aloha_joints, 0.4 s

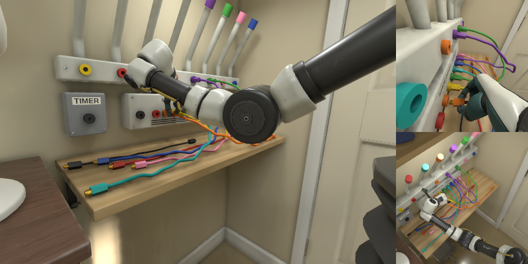R joints 55 11 62 -39 -98 115, 617 -473 907, 44 -28 -85, -54 -84 0, 4, tips 8 32 124, 16 57 125, 7 45 62, -10 43 55, -22 42 50. Torso joints 255. Base. Camera 258 113 979, 39 -90 -20, -91 -41 3
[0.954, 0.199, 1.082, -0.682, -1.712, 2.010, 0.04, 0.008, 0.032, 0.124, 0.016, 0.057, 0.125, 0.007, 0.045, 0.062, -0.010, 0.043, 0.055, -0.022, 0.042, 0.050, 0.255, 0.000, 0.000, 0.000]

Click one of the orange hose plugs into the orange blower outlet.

[0.955, 0.199, 1.080, -0.683, -1.713, 2.010, 0.00, 0.019, 0.053, 0.117, 0.018, 0.041, 0.119, 0.007, 0.045, 0.063, -0.011, 0.044, 0.055, -0.022, 0.042, 0.051, 0.255, 0.000, 0.000, 0.000]
